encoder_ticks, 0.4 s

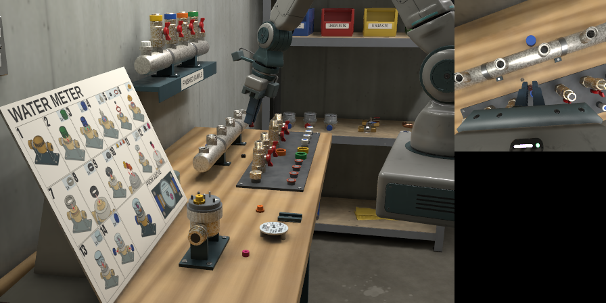R joints 11 27 -6 118 19 19 -29, 546 -121 95, 29 -2 -96, -6 -100 0, 9. Torso joints 508. Camera 54 1193 401, 38 -89 -27, -92 -39 -1
2172,2357,1984,3392,2265,2267,1716,9,508

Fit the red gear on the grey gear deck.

1806,2317,1779,3471,2212,2246,2081,8,508
